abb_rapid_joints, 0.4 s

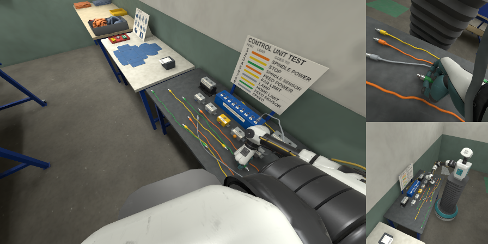R joints -31 59 106 84 -85 -90, 129 -412 19, -27 -17 -95, -25 96 -11, 2, tips 18 34 106, 19 58 109, 7 45 63, -10 42 56, -22 42 51. Torso joints 438. Base. Head -18 55. Camera 58 -29 730, 54 -18 -82, -32 -95 0
MoveAbsJ [-30.7,59.3,106.2,83.9,-85.4,-89.9], vmax, fine, tool0;
g_MoveTo 2.1;
Set_thumb [18.1,34.1,106.4];
Set_index [18.6,57.8,108.6];
Set_middle [6.5,44.6,63.0];
Set_ring [-10.3,42.3,56.0];
Set_little [-21.9,41.8,50.7];
Set_torso [438.2];
Set_base [0.0,0.0,0.0];
Set_head [-18.5,55.0];

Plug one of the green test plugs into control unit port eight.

MoveAbsJ [-33.6,63.1,112.3,75.0,-79.2,-71.7], vmax, fine, tool0;
g_MoveTo 0.0;
Set_thumb [20.8,57.8,90.4];
Set_index [23.5,34.2,90.6];
Set_middle [6.5,44.6,62.9];
Set_ring [-10.6,42.5,55.9];
Set_little [-21.5,41.8,50.6];
Set_base [0.1,0.0,0.0];
Set_head [-18.6,55.0];
